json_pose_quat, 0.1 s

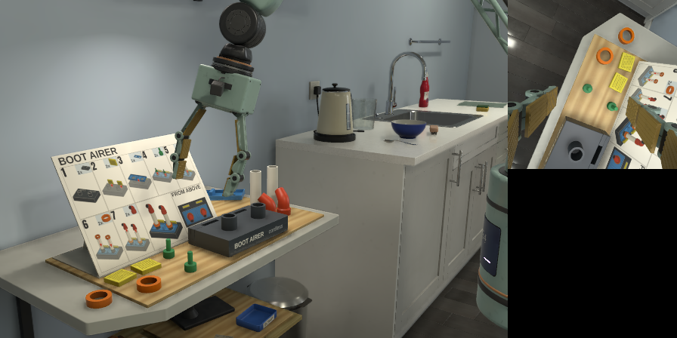R 782 151 228, 25 12 -96, 95 -21 22, 114. Base. Camera 486 1211 518, 17 -96 -24, -99 -17 0
{"arm": {"position": [0.782, 0.151, 0.228], "rotation": [0.033, 0.767, 0.626, 0.134], "gripper": 0.114}, "base": [0.000, 0.000, 0.000]}

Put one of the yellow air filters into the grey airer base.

{"arm": {"position": [0.792, 0.158, 0.216], "rotation": [0.077, 0.723, 0.678, 0.105], "gripper": 0.078}}
